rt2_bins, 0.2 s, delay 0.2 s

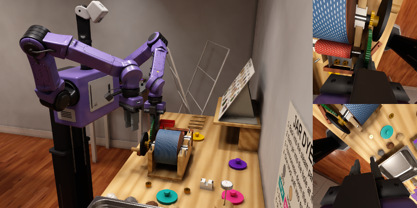R 428 -221 267, 0 0 -100, 91 -41 0, 32. L 402 37 159, -1 0 -100, -98 -18 1, 12. Base. Camera 949 -1087 695, -41 85 -32, 90 43 0

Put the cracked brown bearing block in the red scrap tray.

0 128 165 119 129 129 151 161 124 142 163 128 128 128 255 128 128 128
